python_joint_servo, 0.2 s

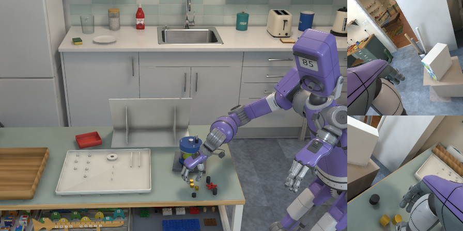R joints 67 39 -56 104 26 -74 53, 548 -141 42, 0 0 -100, 100 2 0, 28, tips 15 27 124, 24 69 125, 6 69 125, -10 40 65. L joints 48 86 24 127 84 -108 49, 362 385 397, 0 0 -100, -94 -34 0, 96, tips 15 12 123, 21 -106 124, 4 -106 125, -13 -107 122. Torso joints 436. Base. Camera 1018 1305 1169, -22 -86 -47, -97 24 2
right.servo_j([1.168, 0.678, -0.974, 1.819, 0.453, -1.290, 0.924])
right.gripper.move(0.028)
right.move_thumb(0.015, 0.027, 0.124)
right.move_index(0.024, 0.069, 0.125)
right.move_middle(0.006, 0.069, 0.125)
right.move_ring(-0.010, 0.040, 0.065)
left.servo_j([0.842, 1.506, 0.418, 2.210, 1.461, -1.885, 0.863])
left.gripper.move(0.096)
left.move_thumb(0.015, 0.012, 0.123)
left.move_index(0.021, -0.106, 0.124)
left.move_middle(0.004, -0.106, 0.125)
left.move_ring(-0.013, -0.107, 0.122)
torso.move(0.436)
base.move(0.000, 0.000, 0.000)

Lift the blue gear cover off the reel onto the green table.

right.servo_j([1.253, 0.748, -0.934, 1.885, 0.656, -1.282, 0.723])
right.gripper.move(0.032)
right.move_thumb(0.015, 0.023, 0.124)
right.move_index(0.024, 0.071, 0.125)
right.move_middle(0.006, 0.071, 0.125)
right.move_ring(-0.010, 0.041, 0.066)
